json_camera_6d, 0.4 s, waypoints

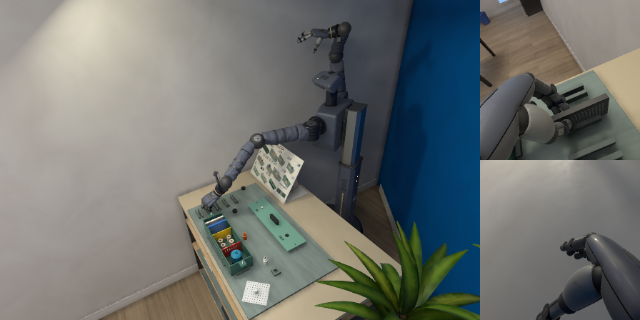R 399 -679 1733, -51 46 73, -85 -41 -33, 96, tips 15 -12 123, 21 106 124, 4 106 125, -13 107 122, -28 104 102. L -191 275 1749, -7 64 76, 88 -32 35, 10, tips 15 -34 125, 23 -60 125, 7 -59 125, -10 -40 66, -21 -39 60. Base. Camera 1219, -10 -84 -53
{"right": {"position": [0.399, -0.679, 1.733], "rotation": [-0.146, 0.785, -0.602, -0.850, -0.411, -0.329], "gripper": 0.096, "thumb": [0.015, -0.012, 0.123], "index": [0.021, 0.106, 0.124], "middle": [0.004, 0.106, 0.125], "ring": [-0.013, 0.107, 0.122], "little": [-0.028, 0.104, 0.102]}, "left": {"position": [-0.191, 0.275, 1.749], "rotation": [-0.467, -0.696, 0.546, 0.882, -0.319, 0.347], "gripper": 0.010, "thumb": [0.015, -0.034, 0.125], "index": [0.023, -0.060, 0.125], "middle": [0.007, -0.059, 0.125], "ring": [-0.010, -0.040, 0.066], "little": [-0.021, -0.039, 0.060]}, "base": [0.000, 0.000, 0.000]}

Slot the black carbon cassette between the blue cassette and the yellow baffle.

{"right": {"position": [0.399, -0.680, 1.733], "rotation": [-0.146, 0.786, -0.601, -0.855, -0.406, -0.323], "gripper": 0.096, "thumb": [0.015, -0.012, 0.123], "index": [0.021, 0.106, 0.124], "middle": [0.004, 0.106, 0.125], "ring": [-0.013, 0.107, 0.122], "little": [-0.028, 0.104, 0.102]}, "left": {"position": [-0.191, 0.275, 1.749], "rotation": [-0.461, -0.698, 0.548, 0.885, -0.317, 0.341], "gripper": 0.000, "thumb": [0.015, -0.038, 0.124], "index": [0.023, -0.059, 0.125], "middle": [0.006, -0.055, 0.125], "ring": [-0.010, -0.040, 0.065], "little": [-0.021, -0.039, 0.059]}, "base": [0.000, 0.000, -0.001]}
